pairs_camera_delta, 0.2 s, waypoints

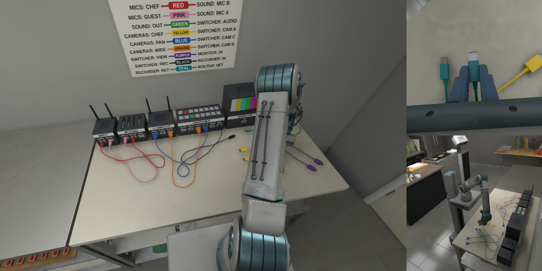R 324 98 819, -19 93 32, -92 -28 26, 14. Base. Camera 737, 0 -67 -74

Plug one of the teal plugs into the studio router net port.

position x=+5 y=-14 z=-1 rotation rx=+0.0 ry=-5.4 rz=-5.9 grip=-14 | base forward=+0 left=+0 turn_left=+0.0
